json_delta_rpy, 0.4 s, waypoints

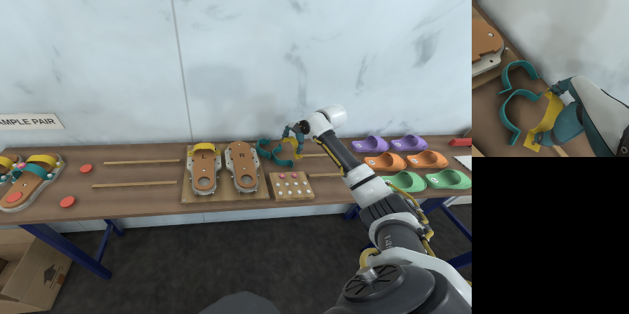R 516 -567 62, 2 -3 -100, 99 -13 2, 79, tips 15 2 124, 24 96 127, 6 95 125, -10 42 56, -22 42 51. Base. Head -30 40. Camera 112 -48 583, 60 -38 -71, -49 -87 4

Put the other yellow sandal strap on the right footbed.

{"arm": {"position": {"x": 28.6, "y": 66.1, "z": 11.5}, "rotation": {"roll": -3.1, "pitch": -0.6, "yaw": 25.7}, "grip": 0.67, "thumb": {"thumb_x": -0.3, "thumb_y": 13.9, "thumb_z": 0.1}, "index": {"index_x": -0.1, "index_y": -3.9, "index_z": 0.7}, "middle": {"middle_x": -0.2, "middle_y": -8.8, "middle_z": -0.2}, "ring": {"ring_x": -0.4, "ring_y": -0.4, "ring_z": 0.4}, "little": {"little_x": 0.4, "little_y": 0.0, "little_z": -0.1}}, "base": {"forward": -0.1, "left": -0.1, "turn_left": 0.0}, "head": {"pan": 0.2, "tilt": 0.1}}
